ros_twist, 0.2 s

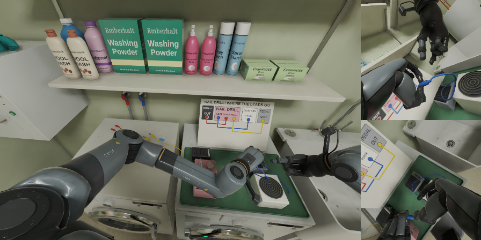R 524 -243 224, 9 84 -54, 38 -53 -76, 17, tips 17 24 124, 26 70 125, 6 44 75, -13 40 67. L 531 -169 188, 54 -22 -81, -66 48 -57, 0, tips 16 -33 107, 25 -54 109, 6 -45 63, -14 -43 57. Base. Camera 130 26 703, 71 23 -66, 31 -95 0

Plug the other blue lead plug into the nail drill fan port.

right_twist: {linear: {x: -0.032, y: 0.039, z: -0.011}, angular: {x: -0.19, y: 0.36, z: 0.38}}
right_gripper: {position: 0.017}
right_thumb: {thumb_x: 0.000, thumb_y: 0.000, thumb_z: 0.000}
right_index: {index_x: 0.000, index_y: 0.000, index_z: 0.000}
right_middle: {middle_x: 0.000, middle_y: 0.000, middle_z: 0.000}
right_ring: {ring_x: 0.000, ring_y: 0.000, ring_z: 0.000}
left_twist: {linear: {x: -0.003, y: -0.002, z: 0.002}, angular: {x: -0.66, y: -0.26, z: 0.13}}
left_gripper: {position: 0.000}
left_thumb: {thumb_x: 0.000, thumb_y: 0.000, thumb_z: 0.000}
left_index: {index_x: 0.000, index_y: 0.000, index_z: 0.000}
left_middle: {middle_x: 0.000, middle_y: 0.000, middle_z: 0.000}
left_ring: {ring_x: 0.000, ring_y: 0.000, ring_z: 0.000}
cmd_vel: {linear: {x: 0.000, y: 0.000}, angular: {z: 0.00}}
